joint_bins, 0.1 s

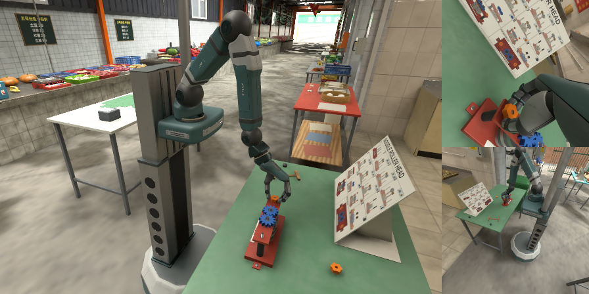R joints 18 37 134 -31 -22, 481 -136 108, 0 -24 -97, 100 0 0, 26, tips 15 26 125, 24 67 126, 6 67 126. Torso joints 729. Base. Camera 590 -863 652, -37 82 -44, 91 41 1

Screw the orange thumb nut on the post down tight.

128 128 128 128 128 24 129 137 123 127 123 126 128 123 126 128 128 128 128
